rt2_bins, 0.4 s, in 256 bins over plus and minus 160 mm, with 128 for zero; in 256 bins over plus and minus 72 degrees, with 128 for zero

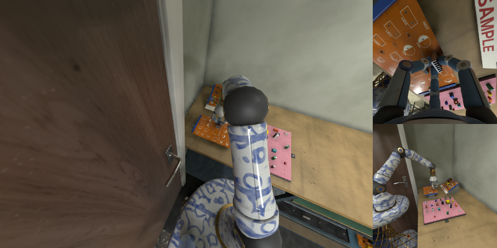R 522 211 50, -1 0 -100, 53 -85 0, 10, tips 0 -12 146, 13 8 146, -11 6 146. Base. Camera 6 183 677, 53 25 -81, 43 -90 0

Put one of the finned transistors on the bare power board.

0 128 128 119 128 128 128 184 127 139 117 116 120 110 140 120 110 128 128 128
